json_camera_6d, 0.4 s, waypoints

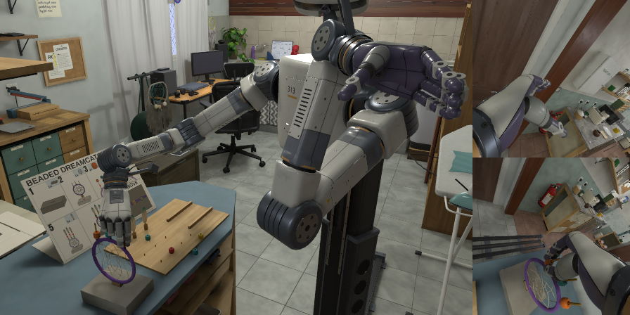R -297 220 968, -4 96 29, 29 29 -91, 9, tips 14 31 124, 24 54 126, 6 58 125, -10 43 56, -22 42 51. L 191 -78 432, -38 62 -69, -89 -4 45, 96, tips 15 12 123, 21 -106 124, 4 -106 125, -13 -107 122, -28 -104 102. Base. Camera 1620, -1 -92 -39
{"right": {"position": [-0.297, 0.220, 0.968], "rotation": [0.956, -0.042, 0.289, 0.289, 0.288, -0.913], "gripper": 0.009, "thumb": [0.014, 0.031, 0.124], "index": [0.024, 0.054, 0.126], "middle": [0.006, 0.058, 0.125], "ring": [-0.010, 0.043, 0.056], "little": [-0.022, 0.042, 0.051]}, "left": {"position": [0.191, -0.078, 0.432], "rotation": [-0.243, -0.787, -0.567, -0.894, -0.044, 0.445], "gripper": 0.096, "thumb": [0.015, 0.012, 0.123], "index": [0.021, -0.106, 0.124], "middle": [0.004, -0.106, 0.125], "ring": [-0.013, -0.107, 0.122], "little": [-0.028, -0.104, 0.102]}, "base": [0.000, 0.000, 0.000]}

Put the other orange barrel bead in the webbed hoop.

{"right": {"position": [-0.298, 0.220, 0.968], "rotation": [0.957, -0.042, 0.288, 0.288, 0.289, -0.913], "gripper": 0.021, "thumb": [0.014, 0.023, 0.125], "index": [0.024, 0.065, 0.126], "middle": [0.006, 0.066, 0.125], "ring": [-0.010, 0.043, 0.057], "little": [-0.022, 0.042, 0.051]}, "left": {"position": [0.190, -0.078, 0.432], "rotation": [-0.244, -0.787, -0.567, -0.894, -0.044, 0.445], "gripper": 0.096, "thumb": [0.015, 0.012, 0.123], "index": [0.021, -0.106, 0.124], "middle": [0.004, -0.106, 0.125], "ring": [-0.013, -0.107, 0.122], "little": [-0.028, -0.104, 0.102]}, "base": [0.000, 0.000, 0.000]}
